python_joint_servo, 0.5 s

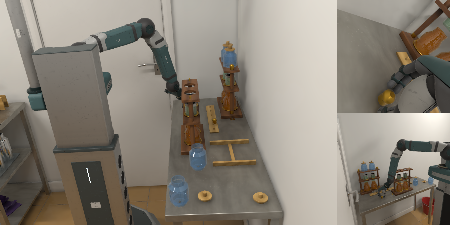R joints 55 74 91 -22 0, 403 -466 24, 0 0 -100, 57 -82 0, 37, tips 15 21 124, 24 73 125, 6 72 125. Torso joints 781. Base. Camera -1290 -473 847, 90 7 -43, 4 -100 -9
arm.servo_j([0.962, 1.286, 1.591, -0.380, 0.004])
arm.gripper.move(0.037)
arm.move_thumb(0.015, 0.021, 0.124)
arm.move_index(0.024, 0.073, 0.125)
arm.move_middle(0.006, 0.072, 0.125)
torso.move(0.781)
base.move(0.000, 0.000, 0.000)

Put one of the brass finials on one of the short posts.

arm.gripper.move(0.019)
arm.move_thumb(0.015, 0.030, 0.124)
arm.move_index(0.024, 0.062, 0.125)
arm.move_middle(0.006, 0.064, 0.125)
